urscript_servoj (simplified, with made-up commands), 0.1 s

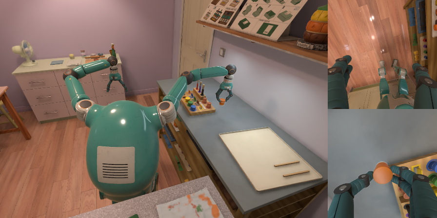R joints 129 48 93 70 76 102 -4, 390 -652 139, -2 3 -100, -4 100 3, 32, tips 0 -25 145, 12 24 146, -12 23 146. L joints 127 68 -72 102 -71 100 -26, 494 165 149, 0 0 -100, 0 -100 0, 126, tips 0 75 145, 12 -74 147, -12 -74 147. Torso joints 361. Base. Camera -709 -231 796, 82 1 -56, 2 -100 1
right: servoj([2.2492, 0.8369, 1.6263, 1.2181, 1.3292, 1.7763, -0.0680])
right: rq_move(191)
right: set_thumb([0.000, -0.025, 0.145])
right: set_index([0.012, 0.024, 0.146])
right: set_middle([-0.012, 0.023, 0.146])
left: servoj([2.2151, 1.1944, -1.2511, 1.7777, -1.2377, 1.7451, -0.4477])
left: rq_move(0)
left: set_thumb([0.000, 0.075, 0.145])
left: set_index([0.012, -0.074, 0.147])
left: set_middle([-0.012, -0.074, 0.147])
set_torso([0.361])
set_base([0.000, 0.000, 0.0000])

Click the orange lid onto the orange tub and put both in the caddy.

right: servoj([2.2499, 0.8382, 1.6265, 1.2189, 1.3301, 1.7757, -0.0693])
right: rq_move(222)
right: set_thumb([0.000, -0.009, 0.140])
right: set_index([0.012, 0.012, 0.143])
right: set_middle([-0.012, 0.010, 0.142])
left: servoj([2.2160, 1.1924, -1.2516, 1.7773, -1.2377, 1.7465, -0.4464])
set_base([-0.013, 0.021, 0.1158])
